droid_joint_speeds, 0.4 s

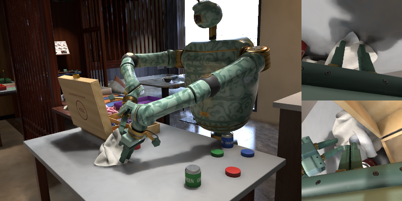R joints 103 25 -115 91 -139 47 -85, 635 -62 93, 59 28 -76, -15 -88 -44, 2. L joints 84 -2 -89 18 -92 68 -77, 684 39 16, 17 -44 -88, 94 35 1, 28. Torso joints 283. Base. Camera 1170 835 437, -61 -77 -21, -78 63 -5

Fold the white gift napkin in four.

[0.00, 0.00, 0.00, 0.00, 0.00, 0.00, 0.00, 1.00, 0.00, -0.13, 0.02, -0.27, 0.03, 0.05, -0.16, 0.84, 0.000, 0.000, 0.000, 0.000]
